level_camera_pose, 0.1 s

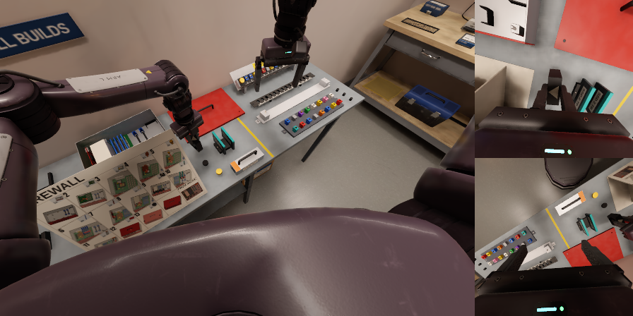R 120 326 439, 0 100 0, -99 0 -17, 110. L -183 558 400, 0 100 1, 70 -1 72, 24. Base. Camera 666, 0 87 49, 100 0 0
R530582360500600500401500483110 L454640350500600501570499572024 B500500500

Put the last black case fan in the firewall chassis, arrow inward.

L454629350500600500570500571019
